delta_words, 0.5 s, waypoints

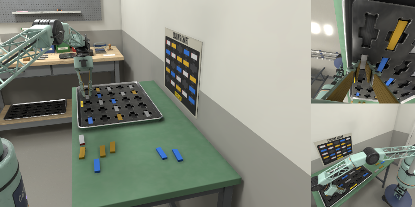R -445 615 1612, 14 87 -48, 96 0 28, 21. Base. Camera 651, 0 39 92, 100 0 0

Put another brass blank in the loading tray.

R up 8 tipaway 0 open 15 B500500500
